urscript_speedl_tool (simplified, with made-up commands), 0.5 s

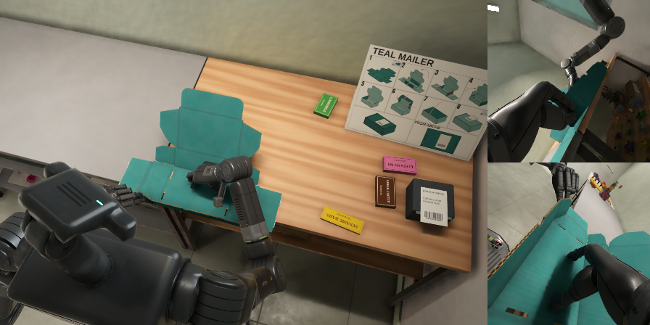R -161 1174 550, -1 100 5, -94 -3 34, 95, tips 16 -9 124, 24 99 126, 7 101 125, -10 42 59, -22 41 53. L -380 1155 505, 72 54 43, -64 76 10, 3, tips 15 -39 124, 22 -59 127, 4 -54 125, -10 -40 66, -22 -39 60. Base. Camera 1969, -3 88 48, 100 4 0

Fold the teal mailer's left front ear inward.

right: speedl(in_tool([0.000, 0.000, 0.000, 0.00, 0.00, 0.00]), a=5)
right: rq_move(43)
right: set_thumb([0.000, 0.000, 0.000])
right: set_index([0.000, 0.000, 0.000])
right: set_middle([0.000, 0.000, 0.000])
right: set_ring([0.000, 0.000, 0.000])
right: set_little([0.000, 0.000, 0.000])
left: speedl(in_tool([-0.043, -0.035, 0.087, -0.42, 0.31, -0.23]), a=5)
left: rq_move(253)
left: set_thumb([0.000, 0.000, 0.000])
left: set_index([-0.002, 0.007, -0.003])
left: set_middle([0.001, -0.001, 0.001])
left: set_ring([0.000, 0.000, 0.000])
left: set_little([0.000, 0.000, 0.000])
set_base([0.000, 0.000, 0.000])
